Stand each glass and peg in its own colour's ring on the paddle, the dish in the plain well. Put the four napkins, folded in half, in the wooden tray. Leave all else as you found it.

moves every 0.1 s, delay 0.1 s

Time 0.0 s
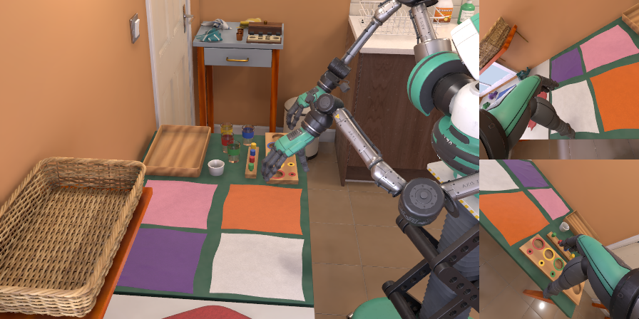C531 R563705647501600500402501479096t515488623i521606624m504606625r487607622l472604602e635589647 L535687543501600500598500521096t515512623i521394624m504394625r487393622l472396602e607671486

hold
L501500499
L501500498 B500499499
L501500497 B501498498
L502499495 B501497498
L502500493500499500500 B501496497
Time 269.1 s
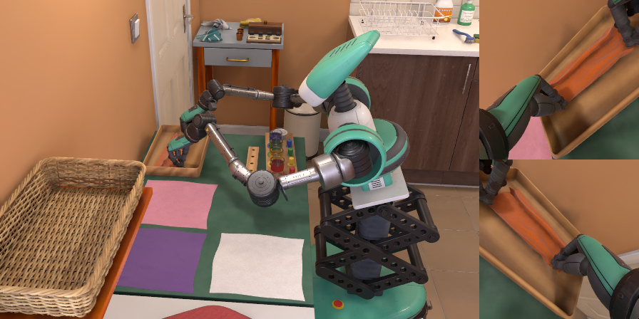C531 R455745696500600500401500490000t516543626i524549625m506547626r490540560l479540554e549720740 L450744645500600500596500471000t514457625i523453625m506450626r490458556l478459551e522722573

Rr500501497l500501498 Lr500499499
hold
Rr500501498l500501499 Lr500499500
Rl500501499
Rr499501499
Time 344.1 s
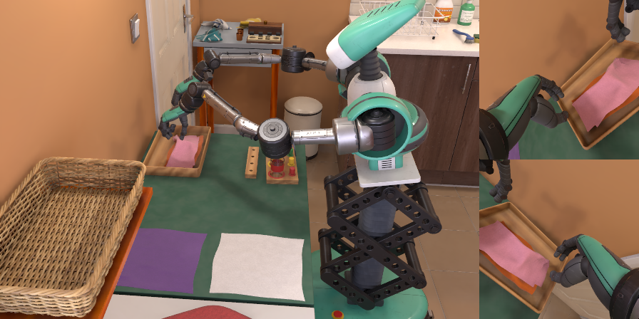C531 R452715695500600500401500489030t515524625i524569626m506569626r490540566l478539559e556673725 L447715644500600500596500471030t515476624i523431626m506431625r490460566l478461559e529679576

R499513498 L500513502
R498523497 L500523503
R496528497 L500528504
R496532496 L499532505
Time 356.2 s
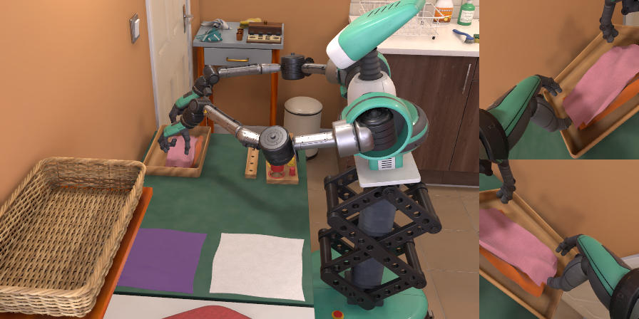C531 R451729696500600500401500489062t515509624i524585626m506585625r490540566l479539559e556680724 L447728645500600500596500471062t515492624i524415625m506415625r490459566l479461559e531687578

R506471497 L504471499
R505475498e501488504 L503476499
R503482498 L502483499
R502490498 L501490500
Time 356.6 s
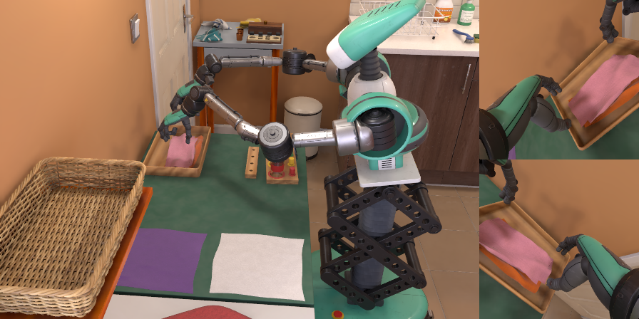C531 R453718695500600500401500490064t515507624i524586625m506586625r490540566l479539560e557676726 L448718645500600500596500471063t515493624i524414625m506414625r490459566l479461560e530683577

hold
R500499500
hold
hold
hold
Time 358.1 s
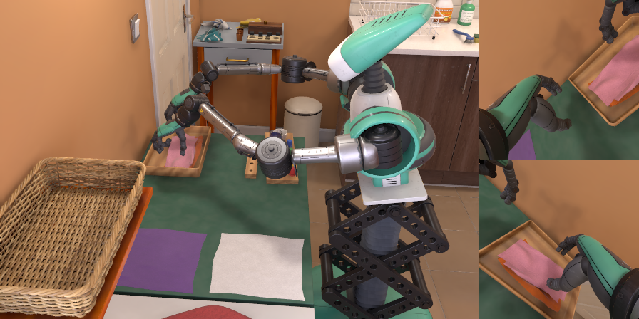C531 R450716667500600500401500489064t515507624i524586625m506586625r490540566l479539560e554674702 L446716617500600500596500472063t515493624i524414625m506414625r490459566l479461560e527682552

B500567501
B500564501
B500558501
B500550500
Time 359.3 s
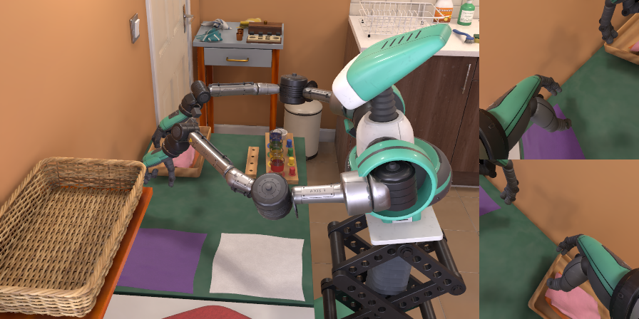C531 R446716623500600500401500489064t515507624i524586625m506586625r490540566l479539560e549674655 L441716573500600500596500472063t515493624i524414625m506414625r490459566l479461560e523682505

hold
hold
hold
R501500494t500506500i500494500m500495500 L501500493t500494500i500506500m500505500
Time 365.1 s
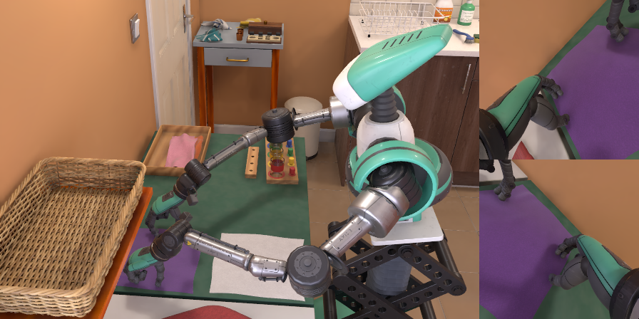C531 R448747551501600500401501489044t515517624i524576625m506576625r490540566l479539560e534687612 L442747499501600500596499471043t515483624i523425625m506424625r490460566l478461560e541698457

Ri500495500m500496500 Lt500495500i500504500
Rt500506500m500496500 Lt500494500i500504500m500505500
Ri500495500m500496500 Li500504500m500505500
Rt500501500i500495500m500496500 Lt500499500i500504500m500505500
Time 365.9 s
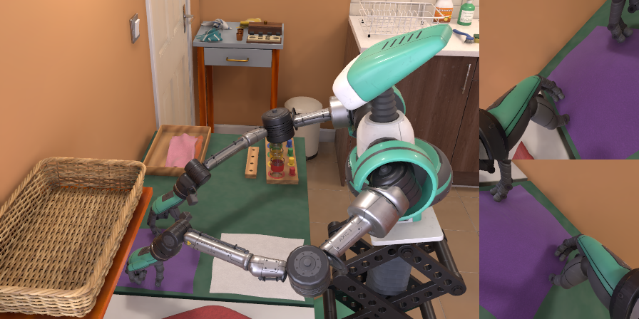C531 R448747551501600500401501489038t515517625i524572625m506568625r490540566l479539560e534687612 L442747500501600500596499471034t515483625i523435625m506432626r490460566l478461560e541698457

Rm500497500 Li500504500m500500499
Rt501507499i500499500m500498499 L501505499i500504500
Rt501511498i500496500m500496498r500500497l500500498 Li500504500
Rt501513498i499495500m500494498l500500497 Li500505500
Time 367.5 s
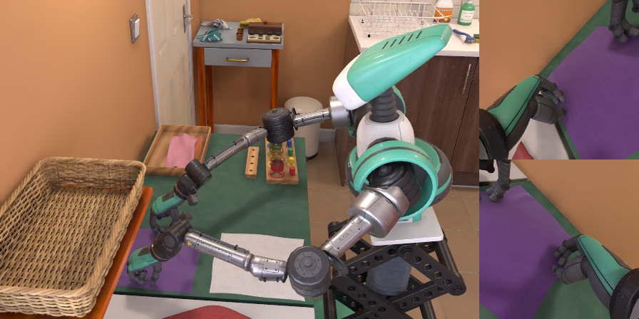C531 R448747551500600500401500489010t516537622i524568625m506556624r490541557l479541552e534688613 L442747500500600500596500471012t515467625i524441625m506438626r490460566l479461559e541698456

Rt499499502i500502500m500497501 Lm500506500
Rt500502501m500496500 Lt500495500m500505500
Rt500504500m500495500 Lt500494500m500506500
R500501500t500504500m500495500 Lt500494500m500506500
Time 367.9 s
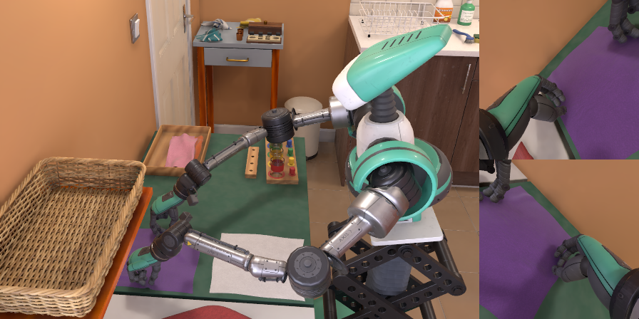C531 R448747551500600500401500489009t515536624i524569625m506552625r490540566l478539560e534688613 L442747499500600500596500471006t516464625i524441625m506445626r490460566l479461559e541698456

R500502500t500505500m500495500 L500503500t499492499m500506500
R500504500 Lt500491499m500507499
R501505500t500505500 L500504500t500493499i500501500m500503499
R500506500t500507499 L500505500t500490497i500504499m499505497r500500499l500500499
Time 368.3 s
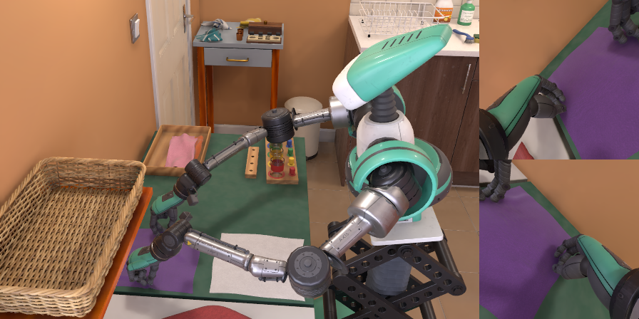C531 R448747551499600499401499489003t515540625i524569625m507548626r490540566l478539560e534687613 L442747499500600500596500471001t516460626i524441625m507448627r490460566l479461559e541698456

Lt500488495i499506498m499507496r500500497l500500497
R499505500t500504498m500498499 Lt500488495i499506498
Rt501508497i500497500m499496498r500500499l500500499 L500505500r500500497
Rt501512495i499495499m499494497r500500497l501500497 Lr500500497l501499498
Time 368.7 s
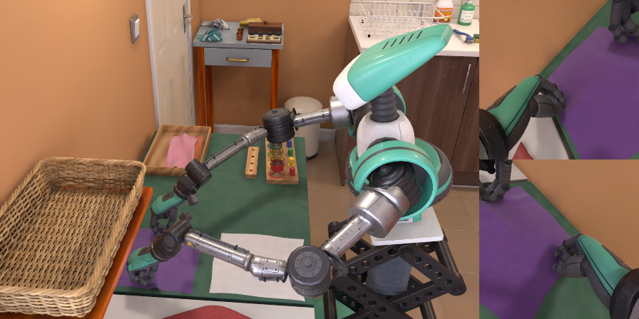C531 R448747551500600499401500489002t515541625i524569625m507548626r490540566l478539560e534688612 L441747500500600500596500471000t516455624i523445624m507450626r490460563l479461557e541698457

Rm499494497 Lr500500497l501499498
Rr500500497 Lr500500497l501499498
Rr500500497l501500498 Lr500500497l500500498
R501503501l501500498 Ll500500498
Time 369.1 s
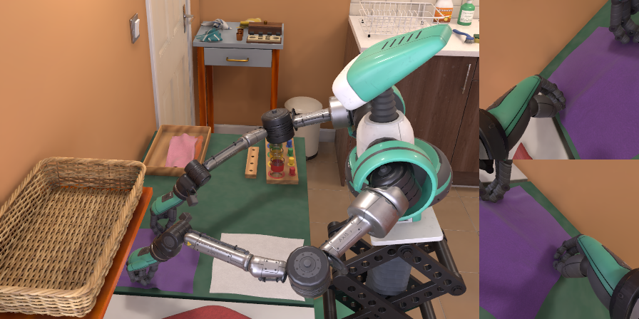C531 R447748551500600500401499489000t518547623i523564624m506546624r490540563l479539557e534688612 L441747500499600500596501471000t516455624i523445624m507450625r491460560l479460554e541698457

Rr500500497l500500498 Lr499499498l500500498
Rl500500498 Li499502499
R501501501t498498500i500504501m500503500r500500499l500500499 L501503500t499499499i500497501m500498500r500499500
R501499501t497479503i501514501m501518502r500500503l500500502 L501500499t498519502i502482502m500481502r500501503l500500502
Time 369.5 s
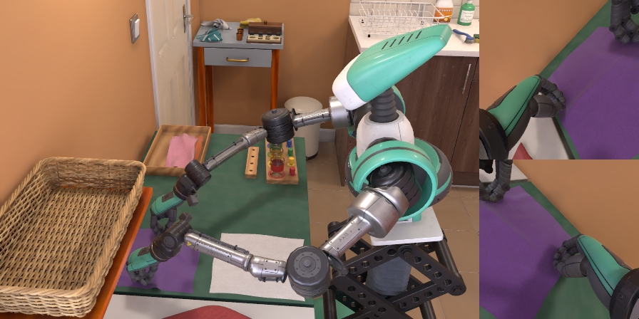C531 R447748551499600500401499489000t518547623i523564624m506546625r490540560l479539554e534688612 L441747500499600500596501471000t517455624i523445624m507450625r490459557l479459552e541698457

R500496501t498467503i501521501m502535502r500500504l500500504 L501497500500500499500t498533501i501473501m500470501r500501506l501501506
R499491500500500499500t498463501i501520500m501537501l500500503 L500493500500500499500t498538500i500472500m501470500
R500490499t499474499i500511500m499525499r500500502 L500490500t500528498i499482499m499475498l500500503
R501489499t499487499r500500502l500500502 L500489500t500513499i499493500m499488499r500500502l500500502
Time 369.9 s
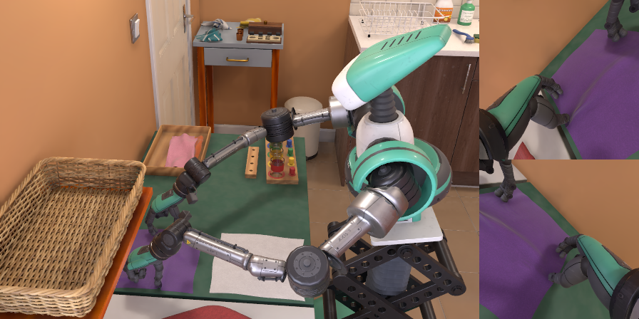C531 R448745551501600500401501489055t516514625i524586625m508581626r490540563l478539557e534687613 L441746500501600500596499471053t515487625i524417626m507421626r490460563l479460558e541698456

R500491500t500496499 L500490500500500499500t500504500i500498500m499495500r500500502
R500493500r500500502 L500492501t500499500
R500496500r500501501l501500501 Lr500499501
hold
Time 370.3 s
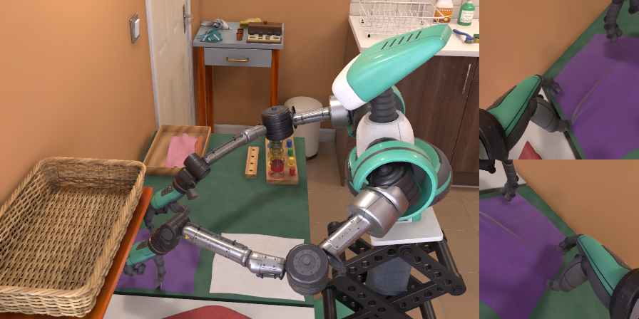C531 R448742551501600500401501489066t515506624i524588625m506588625r490540565l478539559e533686613 L441742500502600500596498471066t515494624i524413625m506412625r490460565l479460559e540696456

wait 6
R501501500 L501501500
R501503499 L502502500
R501505499501500499500 L503504501
R501505499 L503505501500500501500
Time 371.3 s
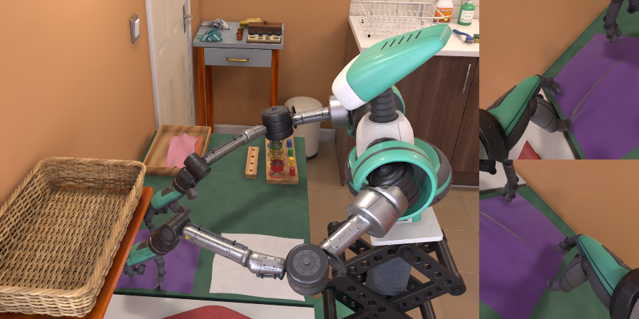C531 R448743551501600500401501489066t515507624i524588625m506588625r490540566l479539560e533686613 L442742500502600500596498471066t515493624i524413625m506412625r490460566l479460559e540696456

R502505498 L503505501
R502506499 L503505501
R501505499 L503504502
R501504499 L502504501
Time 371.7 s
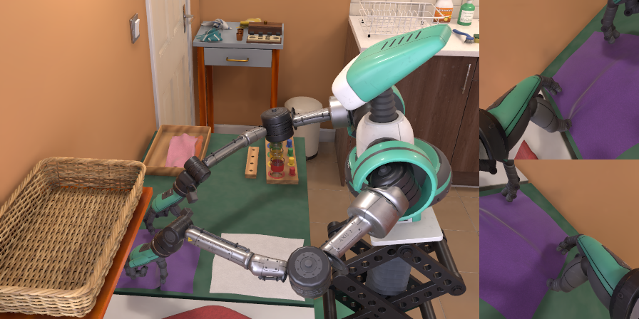C531 R448745550502600501401502489066t515507624i524588625m506588625r490540566l479539560e533687612 L443745500501600500596499471066t515493624i524413625m506412625r490460566l479460559e542697456

hold
hold
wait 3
R500501501 L500500500
R500503501 L500502500
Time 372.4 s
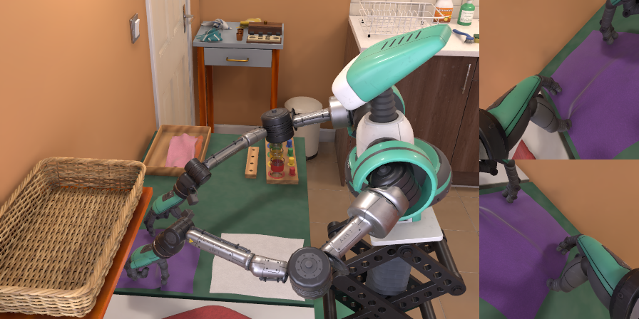C531 R449746550502600501401502489066t515507624i524588625m506588625r490540566l479539560e534687612 L443746500501600500596499471066t515494624i524413625m506412625r490460566l479460559e542698456

R500504500 L500503500t499500501
R500504500 L501504500
R500504500 L501504500
R501505500 L500504500
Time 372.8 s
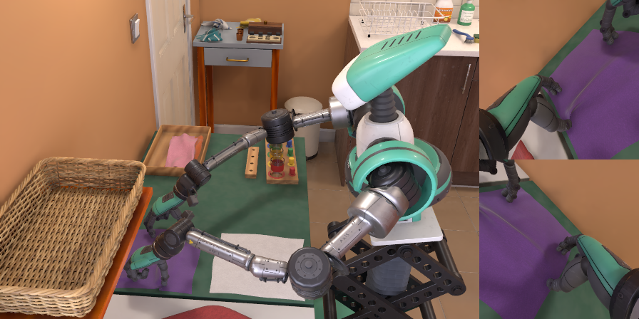C531 R448747550501600501401501489066t515507624i524588625m506587625r490540566l479539560e534688611 L443747500501600500596499471066t515494625i524413625m506412625r490460566l479460559e542698456

R501505500 L500504500t500497500i500503500m500503500
L500505500t501490500i500506500m500506500r500500498l500500498
R500505500 L500506500t501483499i499509500m500509499r500500497
Ll501500497
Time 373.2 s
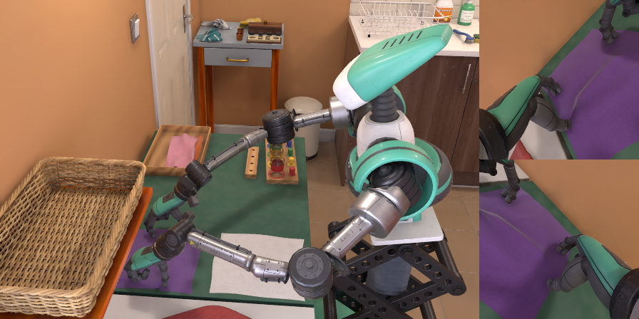C531 R449748550500600500401500489066t515507624i524588625m506587625r490540566l479539560e534688611 L443747500500600500596500471065t514494625i524415625m506413625r490460565l479460559e542698456

R500506500i500499500 Lt501487499r500500497
Rm501500501 Lt501491499i500506500m500503500r500500497l501500498
Lt501494500m500503501l500500498
Rt500500501 Lt501497500r500500497l500500498
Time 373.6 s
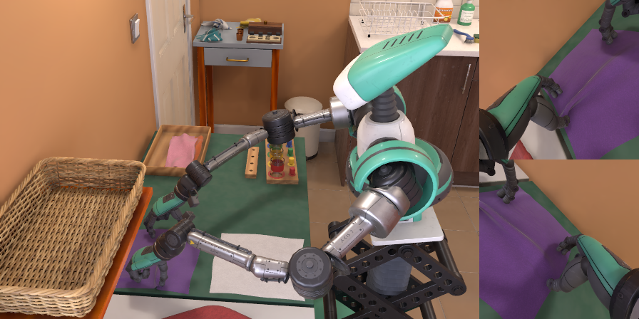C531 R448748550500600500401500489066t515506624i524588625m506587625r490540566l479539560e534688611 L444747501501600500596499471050t514485624i523419625m506421624r490460561l479460556e542698456

Lr500499498l500499498
Rt499500501m501501502 Lt501498500i500505500m500501500r500499500l500499500
R501506500500500499500 Lt501499500i500504500l500500501
R501505500 Lr499500503l500501502
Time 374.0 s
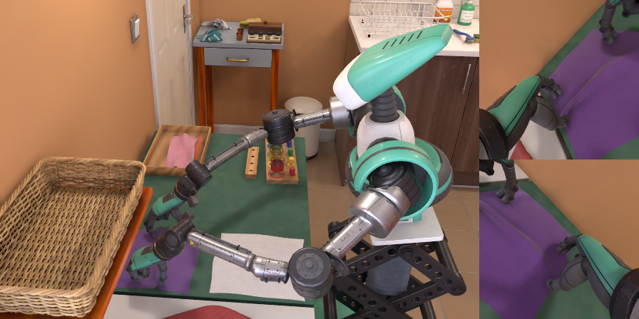C531 R448747550500600500401500489066t516506625i524587625m506587625r490540566l479539560e534688611 L443747501500600500596500471048t515485624i523421626m506423625r490459559l479460553e542698456

Ll500501502
R500506500500500499500t500501500i500498500m500498500 Lt501499500r500500503l500500502
Rt500506499i500496500m500495499r500500498l500500498 Ll500500502
Rt500511499i500494500m500493499r500500497 Lr500500502
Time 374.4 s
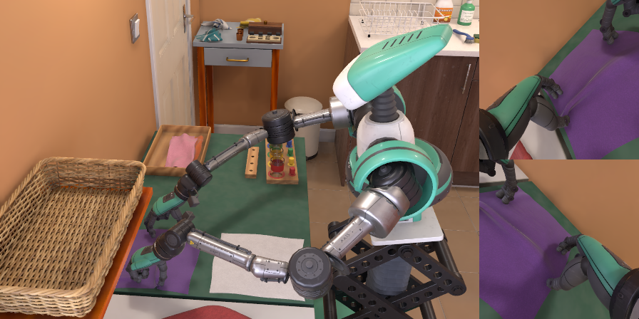C531 R449747550500600500401500490065t515507625i524587625m506587626r490540566l479539560e534688612 L443747501500600500596500471048t515485624i523421626m506424625r490459562l479460556e542699456

Ri500495500l501500497
Rt500509500i500496500r500500497 Ll501500501
Rt500506500i500496500m500496500r500500497l501500498
Rt500504500l500500498 Lr500500501
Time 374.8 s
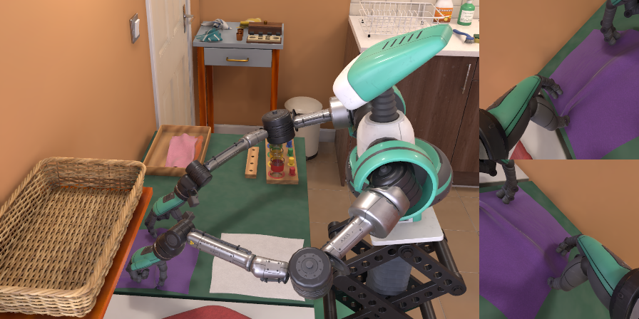C531 R449747550500600500401500490058t515510624i524583625m507583625r490540563l479539557e534688612 L443747501500600500596500471048t515485624i523421626m506424625r490459564l479460558e542699456

Rt500503500i500497500r500501498
Rt500502500l500501499
Ri500498500m500498500r500501501l500501500 Lt501497500
Rt500502500r500500502l500500501 Lt501493499i500506499m500503499r500500499l500500499
Rt500501500m500499500l500499502 Lt501489499i500508499m500505499r500500497l500500498
Rr500500502l500499502
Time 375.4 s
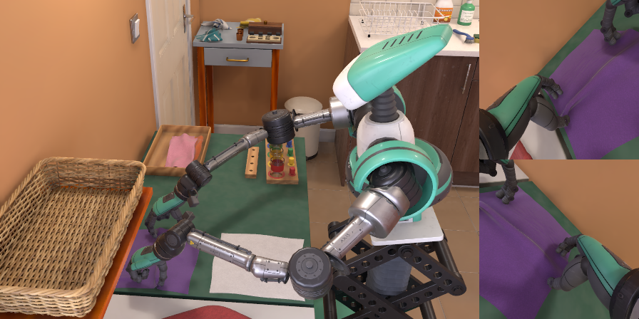C531 R449747550500600500401500490058t515510624i524582625m507582625r490541562l479540555e534688612 L443747501500600500596500471046t515485624i524422625m506425624r490459564l479460558e542699456

Rr500500502 Lt501489499i500508500m500503500r500500497l501500498
Rl500500501 L500506499500500500500t501489499m500503500r500500497l501499498
Ri500499500 Lt501491499i499507499m500503500l500499498
Rr500500501l501500501 Lt500494499i499508499m500504500r500499497l500500498
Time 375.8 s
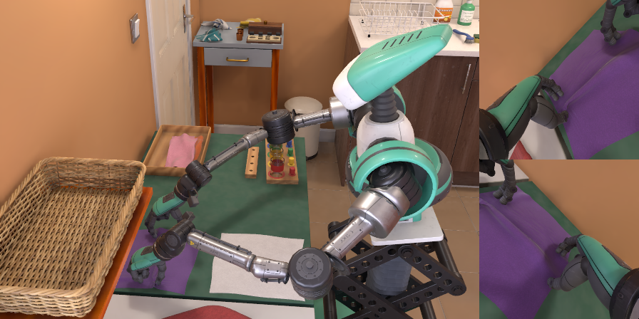C531 R449748550500600500401500490058t515509624i523582625m507582625r490541564l478539557e534688612 L443747501500600500596501471031t516475624i524426626m506430624r490459560l479460555e542699456

Lt500494499i499509499m500504500l500500498
Lr500499497l500499498
Lt500495499i500508499m500503499l500499498
Li500509499m500503500r500499498
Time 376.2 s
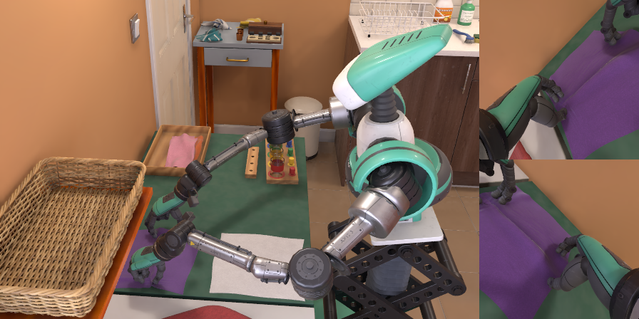C531 R449748550500600500401500490058t515509624i523582625m507582625r490541564l479539558e534688612 L443747501499600501596501471022t516469623i523429625m506434624r490458557l478459552e542699456

Lt500497500l500499499
Li499509499m500502500r499499499
R501506501500500500500 L502507500499500499500t500497500m500503500
Lt500497499i499509498m500503499
L502507499t500497499i499509498m500503499
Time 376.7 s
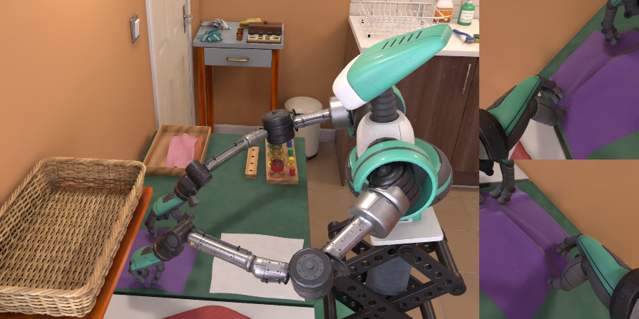C531 R449748550500600500401500490058t515509624i523582625m507582625r490541564l479539558e534688612 L443747501499600501596502472016t516466623i524432626m506437624r490457556l478458551e542699456

Li499509498m500503499
R500505500 Lm500502500
Lt500499500
hold
Lt500501501
Lt499503501i500506499m500499500
Lt499504501m500499501r500500501l501501501
Li500505499r500501502l501501502
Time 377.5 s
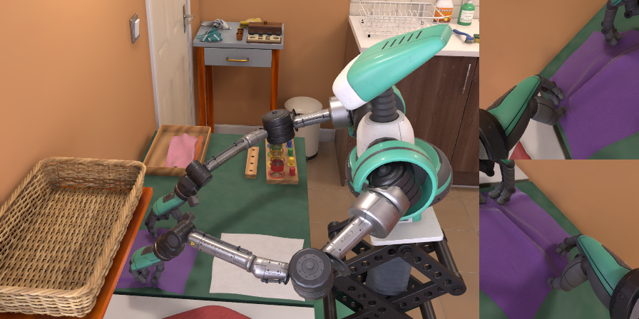C531 R449748550500600500401500490057t515510624i524582625m507582625r490541564l479539558e534688612 L443747501498600501596502472012t516464623i524434625m506440624r489457556l478458551e542699456

Lt500504501m500499501r500501503l501501503
Ri500499500 Li499505499r500501503l501501502
R500504500r500500501l500500501 L502505499t500504501i499503500m500497501l501501502
R500501500i501500500m500500501 L502503499t500508501i500497500m500492501r500500503l501501504
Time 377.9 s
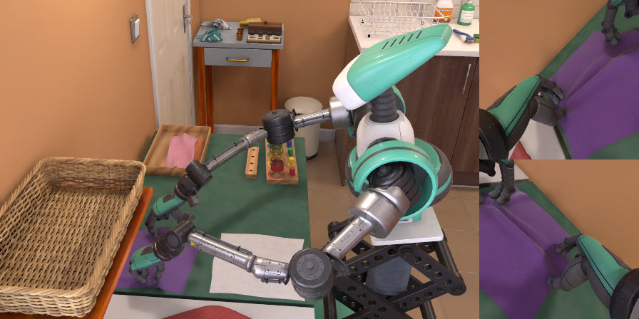C531 R449748550500600500401500490057t515510624i523582625m507582625r490541564l479539558e534688612 L443747501498600501596502472016t515468623i524434626m506439625r490459559l479459554e542699456

R500496500i500501500m500501500r500500501l500500501 L502498499t500512501i500492500m500487501r500500504l500501504
R500491500m500501500 L501493499499501498500t500511500i500491499m500488500r500500504l500501504
R500486500 L500487500i500493500r500500502l500500502
R501485500 L500485500t500503500r500500502l500500502
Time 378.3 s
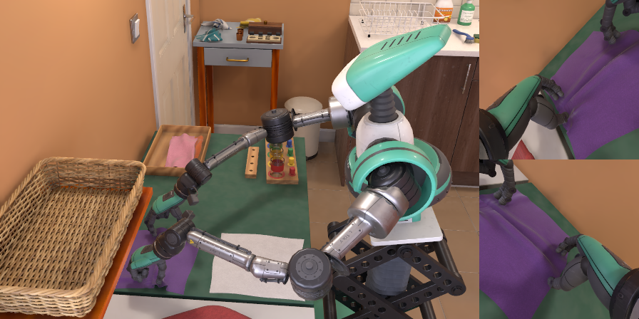C531 R449745550500600500401500490057t515510624i524583625m507583625r490541565l479539559e534688612 L443745500500600500596500471038t515480624i524426625m506426625r490459564l479461558e542698455

R501486500 L500486500
R501487500501499500500 L500487500500500499500
R500489500 L500489500i500501500r500501501
R500491500500500500500 L500491500
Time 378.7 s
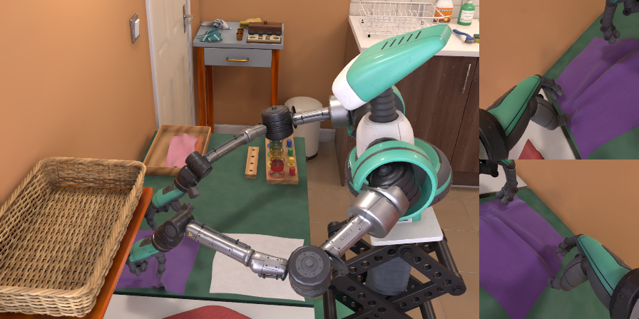C531 R449739550500600501401500489058t515511624i524583625m507583625r490541565l479539559e533685614 L443740500501600500596499471042t515481624i524424626m506424625r490459565l478461560e541696455

L500495500
R500498500
hold
hold
hold
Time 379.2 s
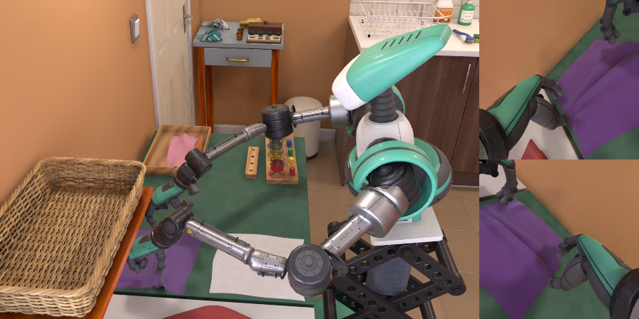C531 R449738550500600500401500489058t515511624i524583625m507583625r490541565l479539559e533684614 L443738500501600500596499471041t515481624i524425626m506424625r490460566l478461560e541695455

hold
hold
hold
R501501500
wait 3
Rt500504500i500496500m500496500 Lt500496500i500505500m500504500
Rt500505500i500495500m500495500 Lt500495500i500506500m500505500
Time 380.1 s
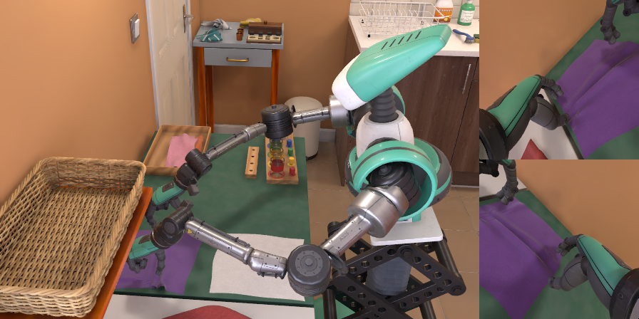C531 R449738550500600500401500489057t515511624i524583625m507583625r490541565l479539559e533685614 L443738500501600500596499471041t515481624i524425626m506425625r490460566l478461560e541696455

Rt500505500i500495500 Lm500505500
Rt500504500i500495500m500495500 Lm500501500
Rt500504500i500496500m500495500 Lt500501500m500501500
Rt500501500i500499500m500499500 Lt500499500i500501500m500501500
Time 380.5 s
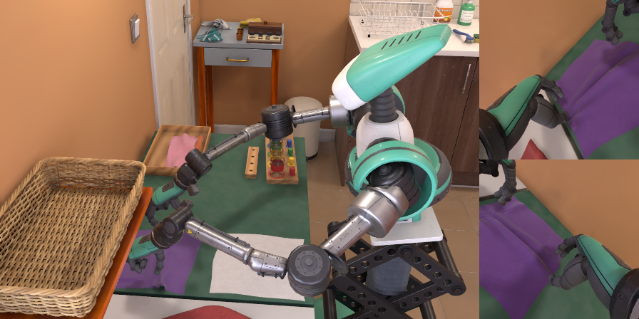C531 R449738550500600500401500489045t515516624i523576625m507577625r490541565l479539559e533685614 L443738500501600500596499471031t515477624i524431626m506429625r490460566l478461560e541696455

Rt501506499i500497499m500498499l500500499 Lt500493499i499504499m500505499r500500498l501500498
Rt500502500i500499500m500499500l500500501 Lt500499500i500499500m500501500r501500500l501500500
R500500500t500505500i500497500m500497500l500500499 L501501500i500499500r500500501
R500502500t500498501i500501501m500500501l500500501 L501502501r500500501l500500501
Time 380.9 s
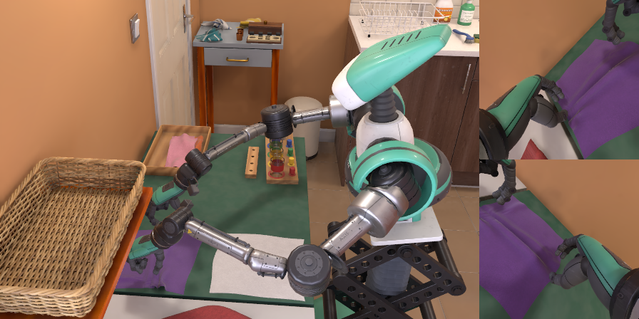C531 R449738550500600500401500489039t515520624i523574625m507574625r490541565l479539559e533685614 L443738500501600500596499471027t515474624i524432625m506432625r490460565l479461559e541696455

R500504499t500499500 L501504501t500501500
R501507497500499500500t500498500i500501500 L501506502
R501509496 L502509502500501500500
R501510496 L502509503
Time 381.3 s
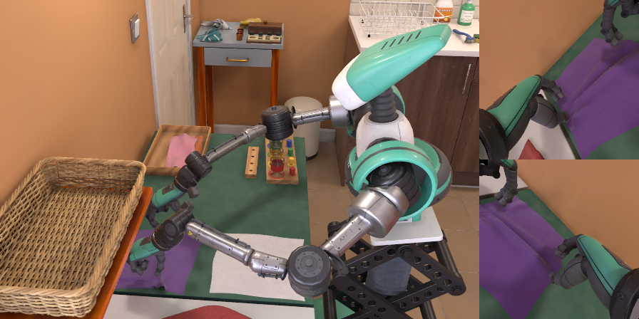C531 R449740549500600500401500489040t515520624i523574626m507574625r490541565l479539560e533685613 L444740501501600500596499471029t515476624i524431625m506431625r490460566l479461560e541696455

R501509497 L502509502
R501509497500499500500 L503509502
R501509498 L503509502500501501500
R501507498 L502506502
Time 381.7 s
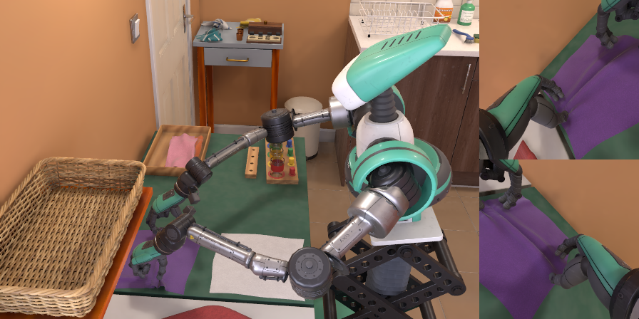C531 R449744548500600500401500488040t515519624i523574625m507574625r490541565l479539560e534687612 L445744502501600500595499470029t515476624i524431625m506431625r490460566l479461560e542698455

R501504498 L501504501
hold
hold
hold
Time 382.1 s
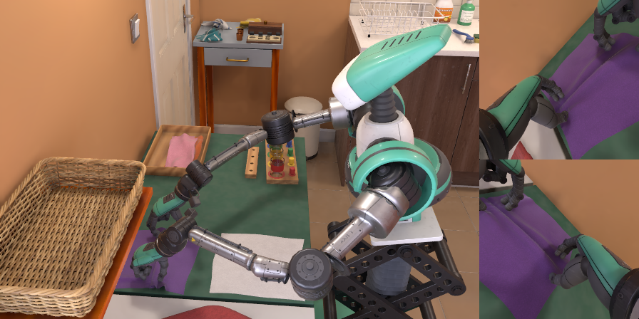C531 R449746547500600500401500488040t515519624i523574625m507574625r490541565l479539560e534688611 L445746502501600500595499469029t515476624i524431625m506431625r490460566l479461560e543699455

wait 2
R500500500 L500500500
R500501500 L500501500
R500502500 L500502501
R500503500 L501502501
R501503500 L501502500
R501502500 L500502500
